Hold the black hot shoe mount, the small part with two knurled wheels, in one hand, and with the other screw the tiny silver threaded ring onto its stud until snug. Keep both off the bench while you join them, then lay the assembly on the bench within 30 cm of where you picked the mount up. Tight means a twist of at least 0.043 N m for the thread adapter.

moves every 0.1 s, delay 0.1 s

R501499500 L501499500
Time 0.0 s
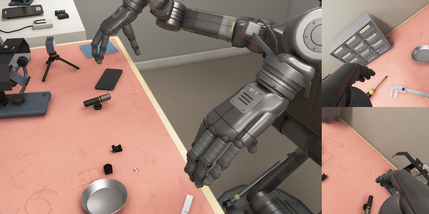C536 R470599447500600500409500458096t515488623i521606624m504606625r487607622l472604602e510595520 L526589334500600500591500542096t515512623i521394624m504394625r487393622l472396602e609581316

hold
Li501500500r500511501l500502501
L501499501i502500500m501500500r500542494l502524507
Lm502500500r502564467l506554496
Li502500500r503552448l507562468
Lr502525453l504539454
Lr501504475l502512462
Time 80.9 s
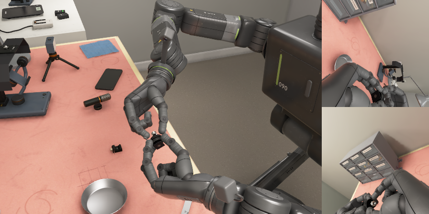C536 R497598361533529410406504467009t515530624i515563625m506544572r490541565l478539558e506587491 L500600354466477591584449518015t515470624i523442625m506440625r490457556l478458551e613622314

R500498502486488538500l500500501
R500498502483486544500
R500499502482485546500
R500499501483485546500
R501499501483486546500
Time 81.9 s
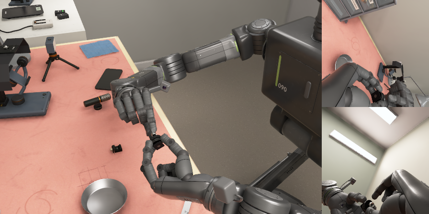C536 R497598361533529410508404472008t515530624i515563625m506544574r490540566l479539560e509626477 L499600354466477591584449518015t515470624i523442625m506440625r490457556l478458551e612623314

R503498502487488535500
R502499502491491525500
hold
hold
R501498502500500500500
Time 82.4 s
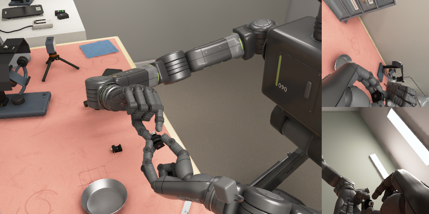C536 R497598361533529410558419495008t515530624i515563625m506544574r490540566l479539560e511617463 L500600354466477591584449518015t515470624i523442625m506440625r490457556l478458551e613623314

R501498502
Rt500501501i500498501
R501500502t500503501i500496501
Rt500504500i500495500
R500500503t500505500i501493500
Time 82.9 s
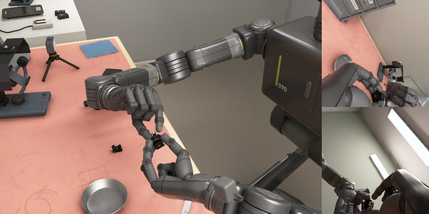C536 R497598361533529410558419495006t515532625i515561626m506544574r490540566l479539560e511617463 L500600354466477591584449518015t515470624i523442625m506440625r490457556l478458551e613623314

Rt500505500i501493500
R501499502i501494500
Rt501502499i501495498
Rt501506498i501492497m500499499r500500499l500500499
R501499501501500499500t502511496i502489495m500500497r500500497l500500497
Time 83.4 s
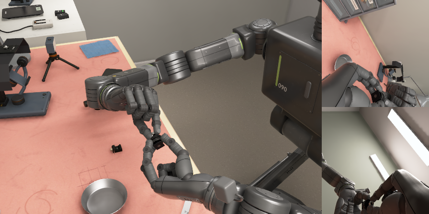C536 R497598362533529410558419495000t515534625i516555626m506544574r490540566l479539560e511617463 L500600354466477591584449518015t514470624i523442625m506440625r490457556l478458551e613623314

R501499501503502492500t501513496i502488496l501500497
R501498502506505483500m500500497r500500497
R501499502509509473500t502511497i502491497m500500497r500500497l501501498
R501498502512511467500t503512496i502489496m500500497l500500498
R501499501513512464500t504512496i501490496m500500497r500500497l500500498
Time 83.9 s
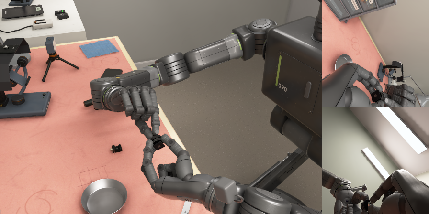C536 R497598362533529410534408483000t513536624i517553625m506544569r491540562l479540556e510624472 L500600354467477591584449518015t514470624i523442625m506440624r490457556l478458551e613623314

R501499501513512463500m500500497r500500497l500500498
R502499501513512463500t505512496m500500497l500501498
R502499501513512463500
R502498501513512463500t505511497m500500497r499501498l500501498
R502498501513511463500
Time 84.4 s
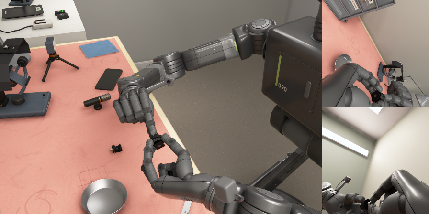C536 R497598362533529410476411462000t513536624i516553625m506544565r491540559l479541553e508626484 L500600354467477592584449518015t514470624i523442625m506440624r490457556l478458551e613623314

R502497501513511464500
R503498501513512464500t506512496m500501499r500501499l500501499
R503498501514512463500
R502498501514512463500
R502497500514511463500r500502499
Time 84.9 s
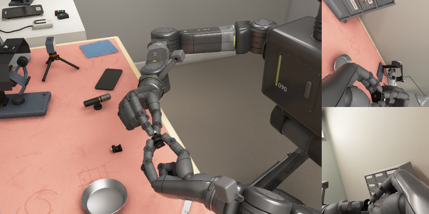C536 R497598362533528410423454457000t514537624i516553626m507545563r490541556l478542551e505606493 L500600354467477591584449518015t514470624i523442625m506440624r490457556l478458551e613623314

R502497500513511465500e508437494
R502497501512510469500
R502496501510508476500
R502497501506505485500
R501496500t502510497
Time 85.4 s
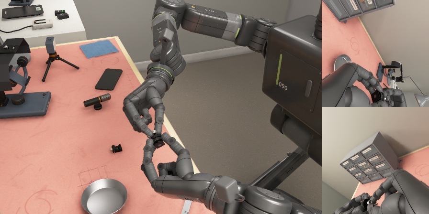C536 R497598362533529410406514470000t516537624i516553626m507545563r490543556l478542551e508578491 L500600354466477591584449518015t515470624i523442625m506440625r490457556l478458551e613622315

hold
hold
hold
Rt502505498i501495498
Rt501500500i500499500
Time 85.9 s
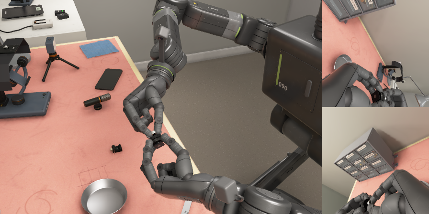C536 R497598362533529410406517471000t515537624i516554626m507545563r490543556l478542551e508578490 L500600354466477591584449518015t515470624i523442625m506440625r490457556l478458551e613622314

Rt500499500i500501500
Rt500499500i500501500
Rt500498500i500501499
Rt501498500i500502499
Rt501493500i499508499m500498503r500499504l501498502
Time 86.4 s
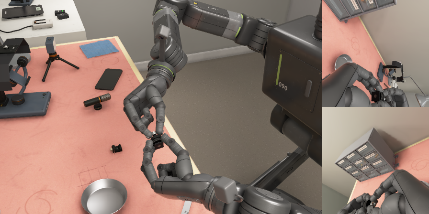C536 R497598362533529410406516471002t515534624i516557625m507545563r490543556l478542551e508578490 L500600354466477591584449518015t514470624i523442625m506440624r490457556l478458551e613622315

Rt500495500i499508499m500499504l500499503
Rt499498500i499505500m500499508r500498507l501498506
Rm500501505l500499504
Rt500501500m500500503r500500504
Rm500500502r500500502l500500502
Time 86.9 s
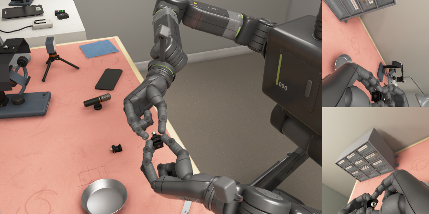C536 R497598361533529410406516471009t515530624i515564625m507544570r490541563l479540557e508578490 L500600354466477591584449518015t514470624i523442625m506440624r490457556l478458551e613622315

R501499501499499503500r500500502
R501498501497497509500m500500502l500500502
R501498501494494516500m499500502r500500502
R501499501492492523500m499500502
R501499501489490530500m500500502l501499501
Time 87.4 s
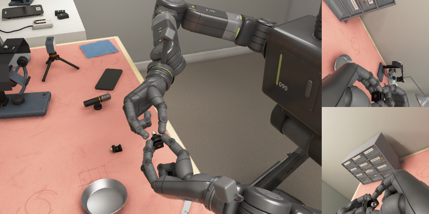C536 R497597361534529410406501465008t515530624i515564625m506543572r490541566l478540559e507582491 L500600354466477591584449518015t514470624i523442625m506440624r490457556l478458551e613622315

R501498501485488538500
R500498502483486544500
R501498502483485546500
R501499501483485546500
R501500501482485546500
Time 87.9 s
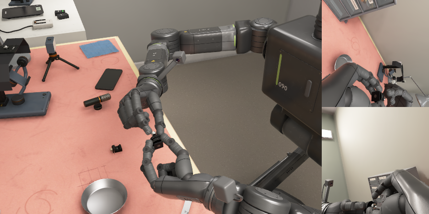C536 R498597361534530411439435455008t515530624i515564625m507543574r490541566l479539560e505610492 L500600354466477591584449518015t514470624i523442625m506440625r490457556l478458551e613622314

R500501502482485546500e512546467
R500500502483485546500
R500500501483485545500
R502497501483485545500
R503498502484486542500
